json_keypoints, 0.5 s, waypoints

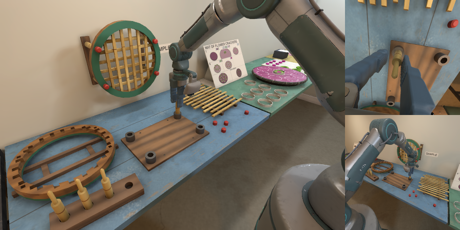R 677 24 95, -1 0 -100, -100 -2 1, 35. Base. Camera 60 455 516, 71 -45 -54, -53 -85 0
{"arm": {"points": [678.9, 23.2, 215.2, 705.2, 23.9, 94.9, 649.8, 23.1, 95.5]}, "base": [0.0, 0.0, 0.000]}

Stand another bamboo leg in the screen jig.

{"arm": {"points": [673.7, 32.4, 292.8, 700.1, 33.1, 172.5, 644.7, 32.2, 173.1]}}
